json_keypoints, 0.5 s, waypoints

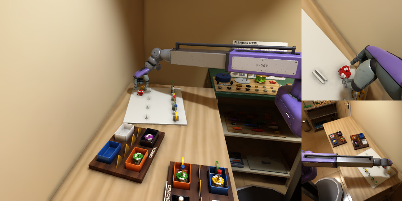R 860 -220 55, 0 0 -100, 92 40 0, 25, tips 15 17 122, 15 78 123, 6 36 87, -8 32 78, -18 32 70. Base. Camera 522 957 599, 20 -87 -46, -97 -23 1
{"arm": {"points": [860.3, -220.0, 174.8, 839.5, -229.1, 54.8, 881.2, -210.9, 54.8], "thumb": [15.1, 16.8, 122.5], "index": [15.1, 78.2, 123.3], "middle": [6.5, 36.2, 86.7], "ring": [-8.3, 31.7, 78.0], "little": [-18.3, 32.5, 70.0]}, "base": [0.0, 0.0, 0.000]}

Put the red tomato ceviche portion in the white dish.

{"arm": {"points": [860.5, -218.5, 161.6, 839.7, -227.6, 41.6, 881.4, -209.4, 41.6], "thumb": [15.2, 17.4, 122.5], "index": [15.1, 77.8, 123.3], "middle": [6.5, 36.4, 86.0], "ring": [-8.3, 31.6, 77.9], "little": [-18.0, 32.7, 70.0]}, "base": [0.0, -0.3, 0.000]}
